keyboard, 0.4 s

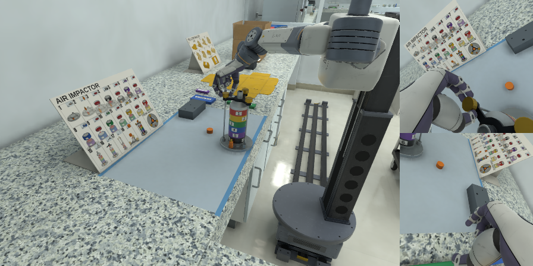R 166 454 1291, 0 100 0, -82 0 -57, 37, tips 15 11 125, 15 82 125, 6 44 74, -10 40 66, -21 39 60. L 100 337 906, 0 100 -1, 97 -1 -24, 21, tips 15 -29 124, 24 -65 125, 6 -65 125, -9 -40 58, -21 -40 53. Base. Camera 567, 0 49 87, 100 0 0

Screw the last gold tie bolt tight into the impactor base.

R> x1 L> a1 f1 s1 e34 x15 ring -1 -1 0 little 0 -1 -2
